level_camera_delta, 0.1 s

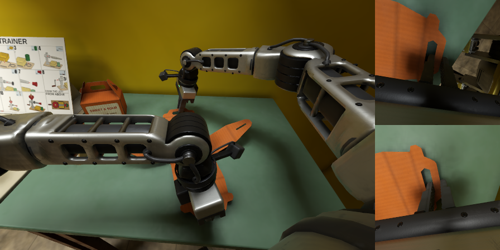R -29 364 514, -21 97 10, -24 -15 96, 14. L 43 360 121, 20 97 -13, 23 -17 -96, 14. Base. Head -24 42. Camera 1197, 0 67 74, 100 0 0

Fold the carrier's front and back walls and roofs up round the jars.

R502483495509497519496 L498482505489496483496 B500500500
